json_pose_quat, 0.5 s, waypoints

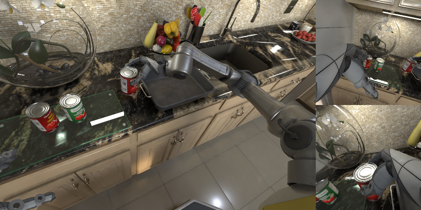R 668 -429 164, 65 45 -61, 62 -78 8, 68, tips 12 8 134, 25 92 135, 7 93 135, -11 89 131. L 672 37 258, -8 -75 -65, -95 26 -18, 104, tips 9 10 133, 25 -112 135, 6 -113 135, -11 -113 131. Camera 431 53 619, 12 -63 -77, -94 -31 11
{"right": {"position": [0.668, -0.429, 0.164], "rotation": [0.109, -0.842, -0.310, -0.427], "gripper": 0.068, "thumb": [0.012, 0.008, 0.134], "index": [0.025, 0.092, 0.135], "middle": [0.007, 0.093, 0.135], "ring": [-0.011, 0.089, 0.131]}, "left": {"position": [0.672, 0.037, 0.258], "rotation": [0.276, 0.523, -0.743, 0.313], "gripper": 0.104, "thumb": [0.009, 0.010, 0.133], "index": [0.025, -0.112, 0.135], "middle": [0.006, -0.113, 0.135], "ring": [-0.011, -0.113, 0.131]}}

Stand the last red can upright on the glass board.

{"right": {"position": [0.745, -0.340, 0.143], "rotation": [0.146, -0.812, -0.379, -0.420], "gripper": 0.053, "thumb": [0.014, 0.049, 0.126], "index": [0.023, 0.069, 0.132], "middle": [0.007, 0.081, 0.133], "ring": [-0.011, 0.084, 0.131]}, "left": {"rotation": [0.276, 0.522, -0.743, 0.314]}}
